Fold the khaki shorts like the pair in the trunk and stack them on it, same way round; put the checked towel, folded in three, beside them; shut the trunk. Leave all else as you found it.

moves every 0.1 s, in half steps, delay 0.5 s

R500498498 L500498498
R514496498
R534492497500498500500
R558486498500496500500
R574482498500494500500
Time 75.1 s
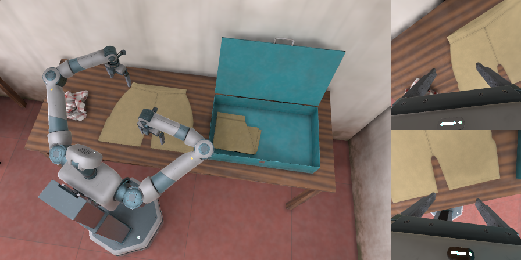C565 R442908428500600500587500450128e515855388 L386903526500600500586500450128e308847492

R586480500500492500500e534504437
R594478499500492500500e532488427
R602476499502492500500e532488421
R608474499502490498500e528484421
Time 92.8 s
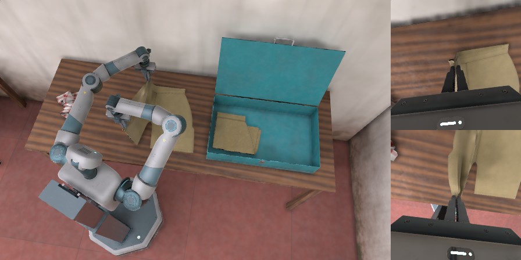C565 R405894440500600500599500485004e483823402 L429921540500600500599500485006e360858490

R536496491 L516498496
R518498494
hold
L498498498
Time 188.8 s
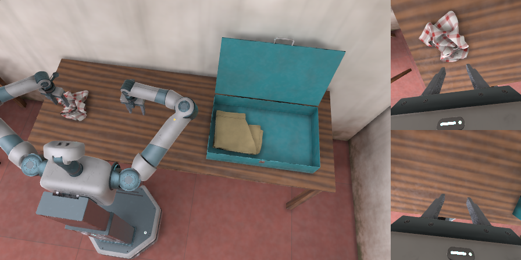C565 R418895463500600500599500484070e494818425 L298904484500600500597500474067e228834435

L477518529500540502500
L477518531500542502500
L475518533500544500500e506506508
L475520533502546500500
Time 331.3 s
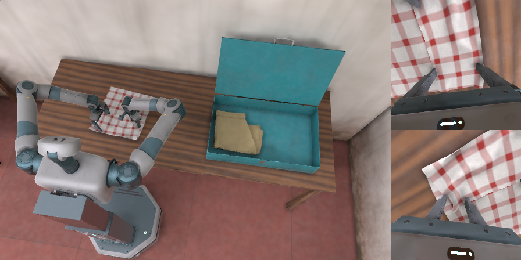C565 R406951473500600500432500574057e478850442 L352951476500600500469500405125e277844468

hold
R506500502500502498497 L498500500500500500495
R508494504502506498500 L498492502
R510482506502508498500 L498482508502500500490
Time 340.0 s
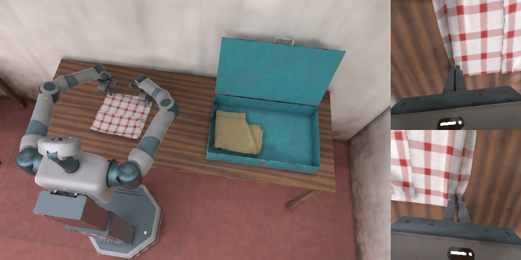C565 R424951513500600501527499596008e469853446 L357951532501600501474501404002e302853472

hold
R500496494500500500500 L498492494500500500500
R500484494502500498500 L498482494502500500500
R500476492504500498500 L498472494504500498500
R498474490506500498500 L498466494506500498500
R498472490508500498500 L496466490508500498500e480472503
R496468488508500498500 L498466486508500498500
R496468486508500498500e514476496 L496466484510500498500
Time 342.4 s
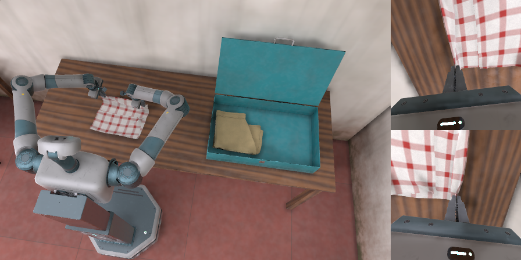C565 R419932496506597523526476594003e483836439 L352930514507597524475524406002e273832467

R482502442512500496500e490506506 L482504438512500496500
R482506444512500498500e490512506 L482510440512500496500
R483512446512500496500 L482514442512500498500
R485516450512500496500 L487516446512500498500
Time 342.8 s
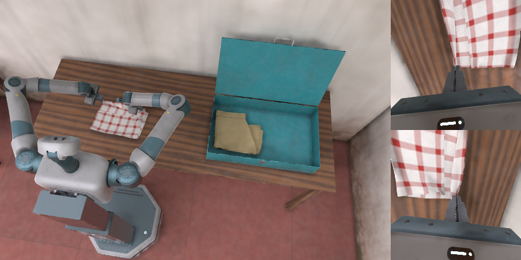C565 R415930487508595530525469592003e485835439 L349928504509595531475532409002e267830464

R485518454512500496500 L487520450512500498500
R487522458510500496500 L489524454512500498500
R489524462510500498500 L489524458512500496500
R489526466510500498500 L491526464510500496500
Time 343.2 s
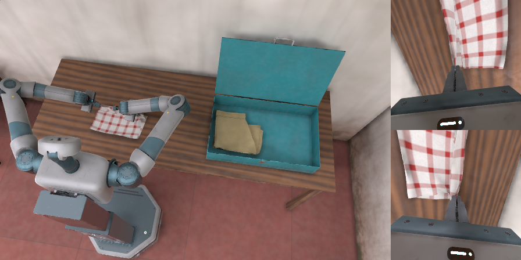C565 R413931478510592537525462589003e483837439 L346929494511592537476539411002e261833462

R491526470510500498500 L491528468510500496500
R493526474510500496500 L493528474510500498500
R495528478510500496500 L493530476510500498500
R496528482510500498500 L495528480510500498500
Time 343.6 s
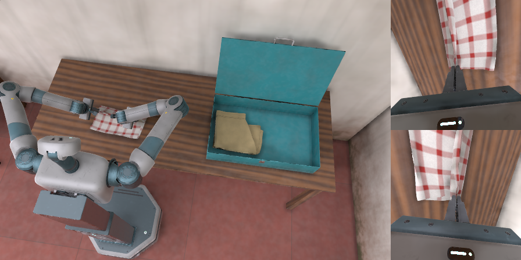C565 R410934471512589543524455586003e480842441 L344933486512589543477545414002e259839461

R496526484510500498500e482530506 L498528484510500498500
R498524488510500498500 L500526488510500498500
R498524492508500498500 L500526490510500498500
R498522494508500498500 L500524494508500498500e504528498
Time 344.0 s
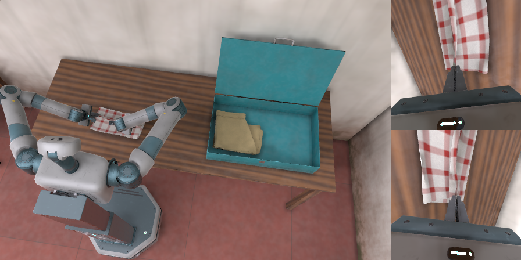C565 R409939466513587548523450584003e477848442 L343938481514587548478550416002e257846459

R500520496 L500520494506500498500e504522498
L500512498e504510500
R502506498502500500500
hold
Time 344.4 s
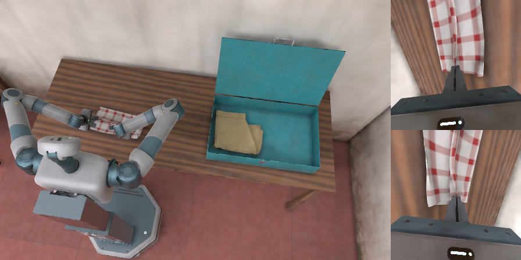C565 R408943464515584553522445581003e474853443 L342943479514584553478555419002e257852459

hold
hold
R500498496496500502505 L500498496496500502510
R500498494490500502511 L500498494490500504512
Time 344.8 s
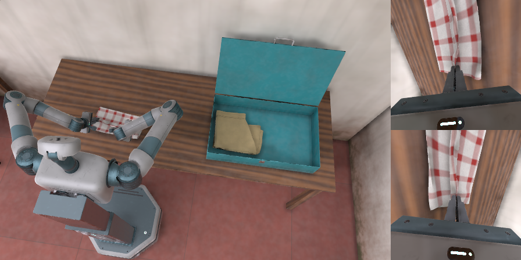C565 R408946464515582555522443579003e473856443 L342946478515582555479558421002e257855458

R500498492486500504500 L500498492486500504500
R500498490484500504507 L500498490484500504507
R498498488484500504500 L498498490484500504500
R496496488484500504507 L498496488484500504507
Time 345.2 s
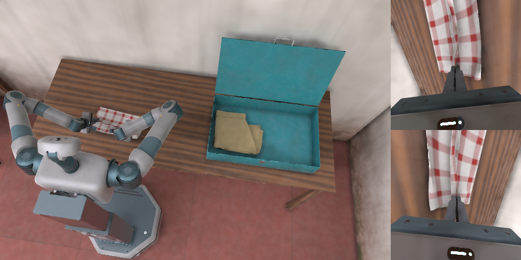C565 R408946464515582555522443579006e473856443 L342946478515582555479557421011e257855458

R498496488484500504500 L498496488484500504500
R498498488484500504500 L498496486484500504500
R498500486482500506500 L498498484482500504500
R496500482480500507500 L496500482482500504500
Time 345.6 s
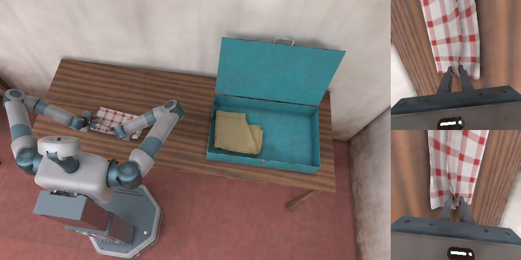C565 R408946463513587548523450584021e476854442 L342946477513587548477550416021e258851459

R495500478480500507500 L493500478480500507500
R491500474480500507500 L493502474480500507500
R491502470480500507500 L493500470478500507500
R491502468480500507503 L493500468478500507500e508480506
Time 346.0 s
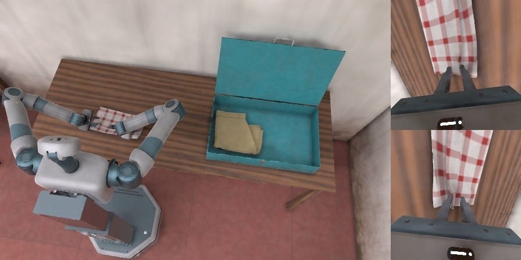C565 R407946461511591540524459588028e477852442 L341946475511591540476541412028e258848460

R493500466480500507500 L493500466478500507500e510476508
R491500466480500507500e504492498 L491500466480500507503
R491498464482500504500e504492500 L491500464482500504500
R489496462484500504500e498496500 L491498460486500504500
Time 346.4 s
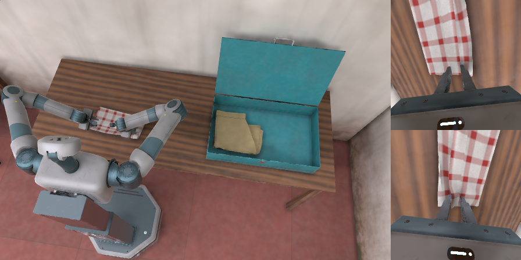C565 R406947457508595529525470592028e479850441 L340946472508595529475530408028e259845461

R489498458486500502500e498498502 L489498458488500502500
R487496454488500504500 L487496456488500504500
R489496454488500504503 L487494456488500504500
R489494458488500504504 L489492458488500504504
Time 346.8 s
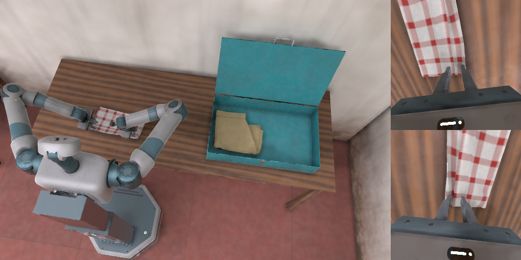C565 R405947452505598518526481595031e480849441 L339947467505598518474519405031e260841462

R491494464488500502500 L493492464488500502500
R493492474488500502504 L495490472488500502504
R496486486 L498486484490500502500
R500480496494500502504 L500482496494500502504
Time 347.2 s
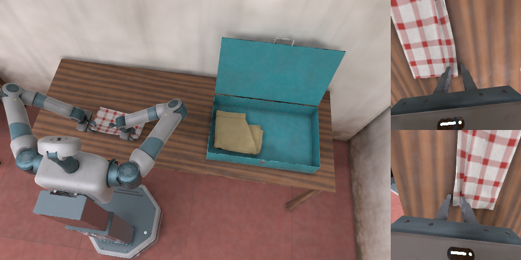C565 R403946445503599511526489596034e480849441 L337946460503599511474511404031e260841461

R502472506 L502474506496500502500
R504466510498500502504 L504466512498500502504
R506458516498500500500 L504458516
R506454518498500500504 L506454518498500500504
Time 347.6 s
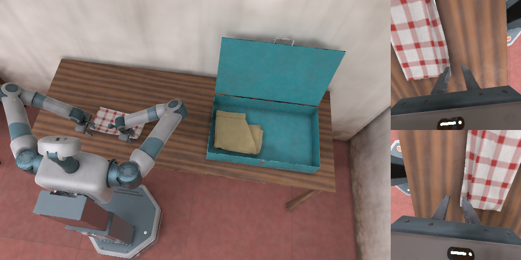C565 R402945441501600504527495596039e480849441 L336945455502600505474505404039e259840461

R507452520498500500500 L507452520498500500500
R507456520498500500504 L507454520496500500504
R506460518498500502500 L504460516
R504468514 L504468512
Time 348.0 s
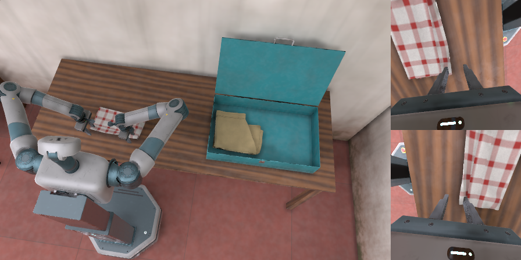C565 R402941442501600503526497596047e482845440 L336940457501600503474503403047e260836461

R502478508498500500500 L504478506
hold
hold
hold
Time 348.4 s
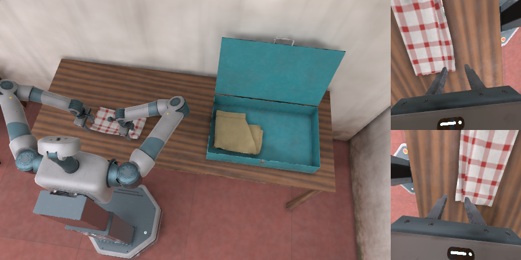C565 R403933446500600501526498596055e483839439 L337933460501600501474501403055e259831461

R502504508500500500494 L506504510500500502493
R506510518500500500487 L513510520500500502487e520500511
R509516530 L519516534
R509520538500500500493 L523520541500500500493
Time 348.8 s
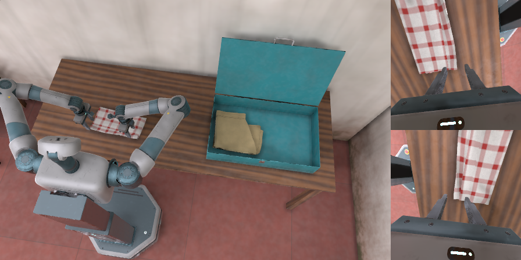C565 R403931447500600500527499596055e484838439 L337930461501600501474501403055e259829460

R509524544 L527522547
R509524546502500500494e498508502 L529524549500500500494
R511526548 L531526551
R511526548502500502493 L529526551502500500493
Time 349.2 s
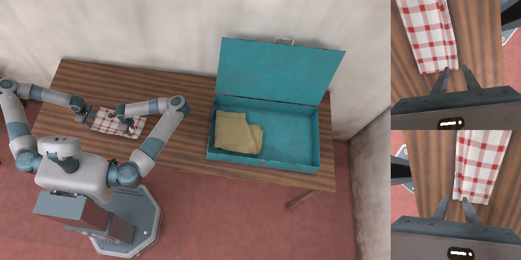C565 R404932449501600500526500596042e484838439 L339932464500600501474500404042e262829462

R509528546 L529526549
R509528542500500500494 L525526545502500498493
R507526536 L521526537
R505524528 L513526530
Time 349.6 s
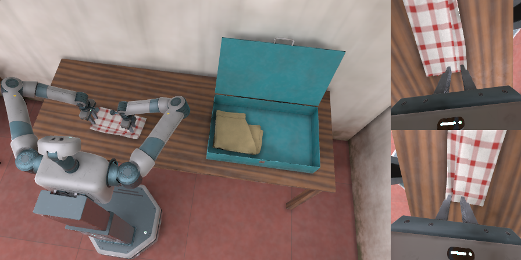C565 R405936457501600500526500596029e483840439 L343936472500600500474500403029e267832465

R505524520 L509524520
R502524514 L504524514e516516506
R502524510 L502522510e516512506
R502522508 L502522508
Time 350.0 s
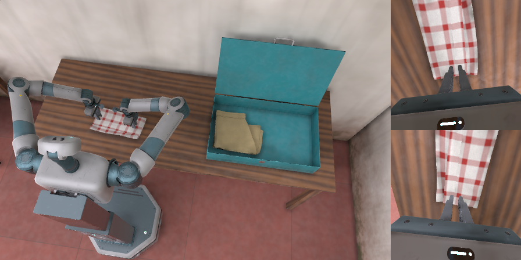C565 R407941465500600500526500596016e482843440 L348941481500600500474500403015e272835467

R502520506 L500522506
R500518504 L500520504
R500516502 L500516502
R500514500 L502512500
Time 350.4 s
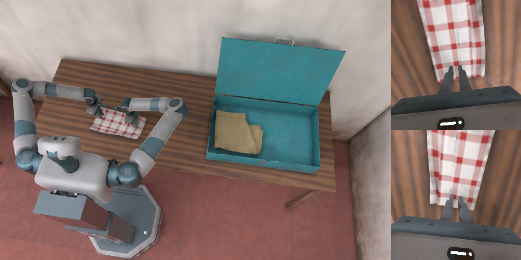C565 R407945468500600500526500596016e481846440 L349945484500600500474501404015e275838468

R500512498 L502510498
R500510498 L502508498
R500508498 L500508498
hold
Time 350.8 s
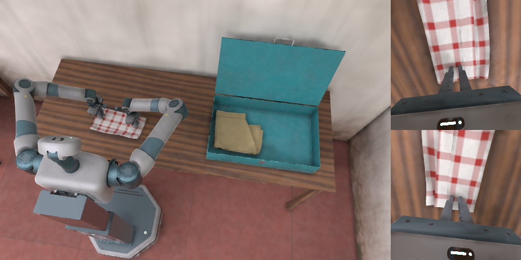C565 R407949469500600500526500596016e481848441 L349949485501600501474501403015e276840468

R500502498
L500500498
hold
hold
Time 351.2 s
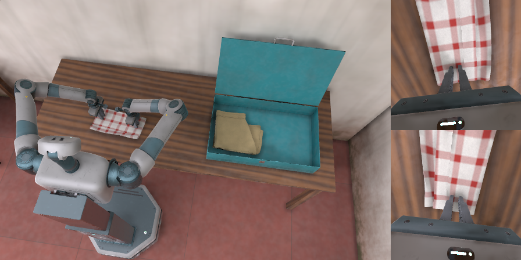C565 R407951469500600500526500596016e480850441 L349951485501600501474501403015e276841468

R500502494500500500506 L498500494500500500506
R498502490500500500512 L498500490500500500512
R498502488 L498500488
R498502486500500500506 L498500488500500500506
R498502486 L498500488
R498502486500500500506 L496500488500500500506
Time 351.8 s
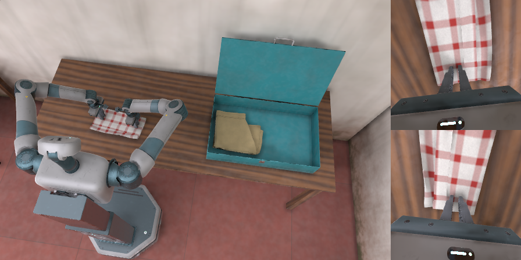C565 R407951469500600500526500596017e480850441 L349951485501600501474501403015e276842468

R498502486 L496500488
R498502488500500500506 L496500488500500502507
R498502488 L498500488
R498502488500500502506 L498500488500500500505
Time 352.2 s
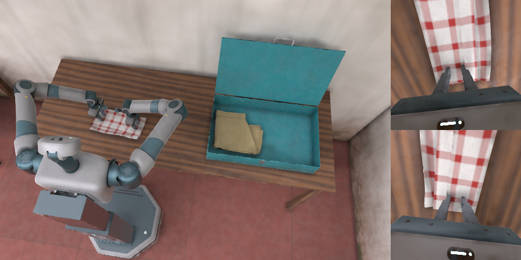C565 R407951468500600501526499596033e480850441 L348951484501600501474501403033e275842468

R498502486 L498500488
R498502486500500500507 L498500488500500500507
R498502486e498496502 L498500488
R498502488500500500506 L498502488500500500505
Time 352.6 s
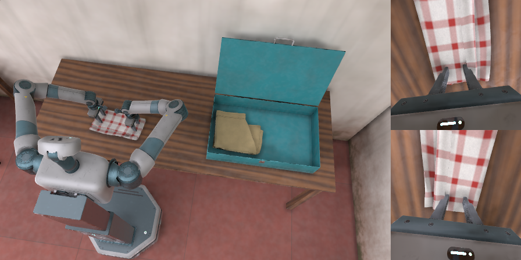C565 R407951466501600501526499596044e480850440 L348951482500600501474501403045e275841468

R498502488 L498502488
R498502488500500500506 L496502488498500500507
R498502488 L496500488
R498502488500500500506 L496500488500500500506
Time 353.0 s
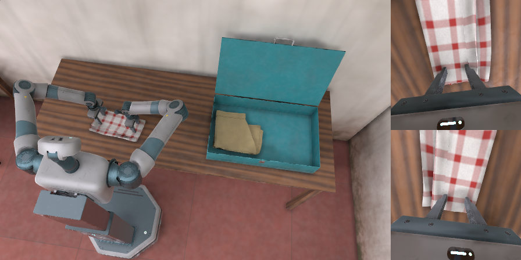C565 R406951465500600501526499596056e481850440 L348951481500600501474501403057e274841467

R498502488 L498500490
L498502492
R500504492
hold
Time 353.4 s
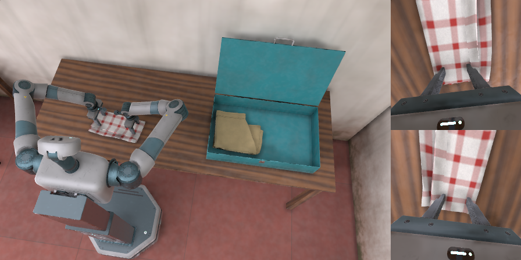C565 R406951463500600501527499596067e481849440 L347951479500600501474501404068e274842467

hold
hold
R502504496498500500500
R502504498 L500502498498500500500
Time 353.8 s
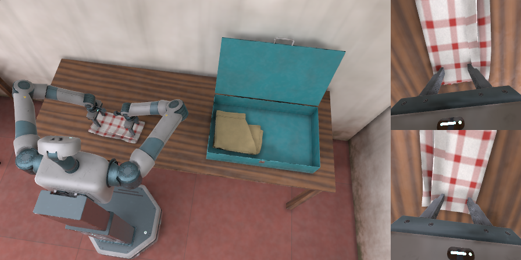C565 R405951462500600501526499596073e481850440 L347951478501600501474501404074e273842467

hold
R502504498498500500506 L500502500498500502505
L500502498
R500504496498500500506 L500502496498500500506
R500504494 L498502494
R500504492500500500505 L498502492500500500505
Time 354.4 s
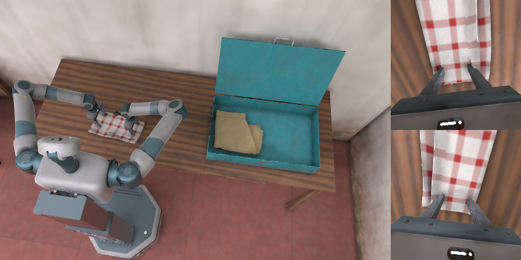C565 R405951462500600500526500596073e481850440 L347951478501600500474501404074e273842467

R498504490 L498502490
R498504488498500500506 L498502490500500502505
R498504488498500500500 L498502488
R498504488 L496502490498500500500
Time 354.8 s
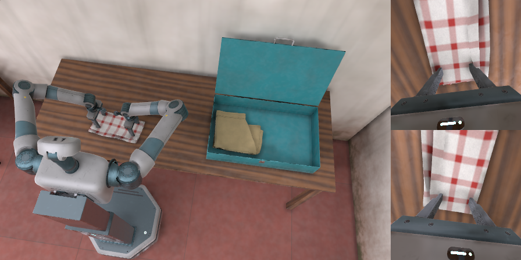C565 R405951462500600500526500596083e481850440 L347951478500600500474500404084e273842467

hold
hold
hold
hold
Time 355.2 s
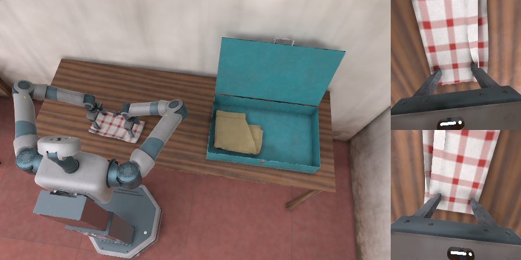C565 R405951461500600500526500596094e480850440 L347951477500600500474500404094e273842467

R500504492496500502505 L498502494498500502505
R500502490496500502510 L498500490498500502510
R500502488 L498500490
R500502490496500500505 L498500490496500500505
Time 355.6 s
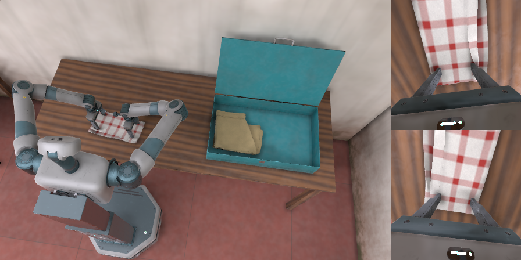C565 R405951461500600500527500596094e480850440 L346951476500600500474500404094e273842467

R498502488 L498500490
R498502488496500500505 L498500490498500500505
R498502486 L498500490498500502500
R498502488496500502505 L498500490498500502505
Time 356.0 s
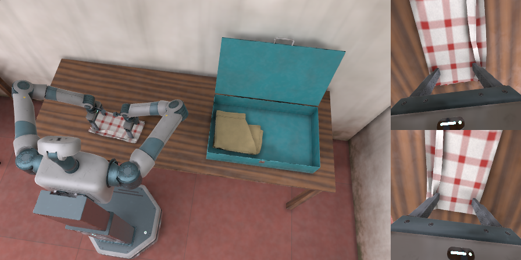C565 R405951460500600500527501596104e481850440 L346951476500600500474500404104e273842467

R498502488 L498500490
R498502488496500502504 L498500490498500500504
R498502488 L498500490
R498502488496500500505 L498500490498500500505
